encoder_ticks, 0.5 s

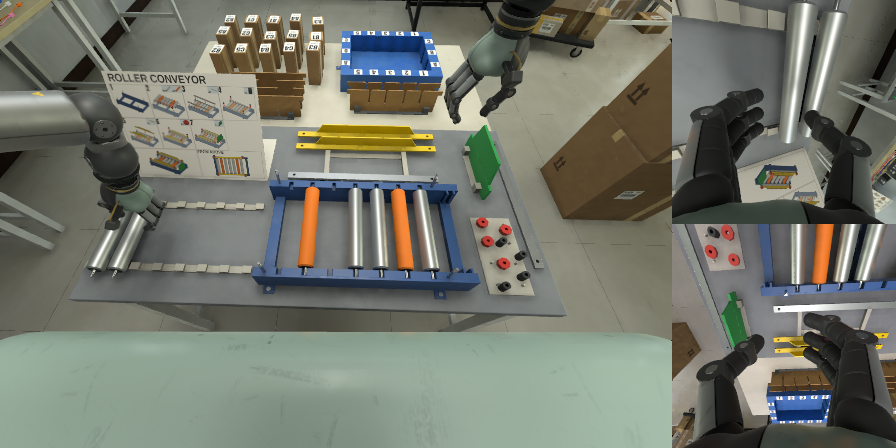R joints 129 29 -134 82 -72 36 45, 607 -282 317, 1 0 -100, 0 100 0, 45, tips 0 -32 145, 23 31 146, 0 31 146, -23 31 146. L joints 111 57 -138 102 -75 -14 41, 472 511 105, 1 42 -91, 3 91 42, 48, tips 0 34 145, 23 -32 147, 0 -32 147, -23 -32 147. Torso joints 749. Base. Head 0 60. Camera 122 1 678, 50 0 -87, 0 -100 0
3519,2384,519,2986,1228,2454,2566,45,0,-32,145,23,31,146,0,31,146,-23,31,146,3316,2701,474,3208,1200,1890,2512,48,0,34,145,23,-32,147,0,-32,147,-23,-32,147,749,0,0,2048,2049,2731

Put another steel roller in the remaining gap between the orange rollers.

3520,2383,519,2986,1228,2455,2565,45,0,-32,144,23,30,146,0,30,146,-23,30,146,3233,2738,528,3153,1223,1834,2446,48,0,34,145,23,-32,147,0,-32,147,-23,-32,147,749,0,0,2048,2049,2731
